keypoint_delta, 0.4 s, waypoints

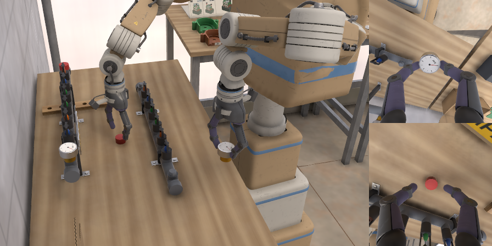R -198 793 1132, 0 100 1, -63 -1 78, 56, tips 0 -37 146, 0 36 147. L 106 661 867, 0 100 0, 65 0 -76, 36, tips 0 25 145, 0 -27 146. Base. Camera 840, 0 56 83, 100 -1 0

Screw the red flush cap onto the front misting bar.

R501506503499500503505502494t500505500i500495500 L491499504491501514508501489t500475489i500538483 B500500500
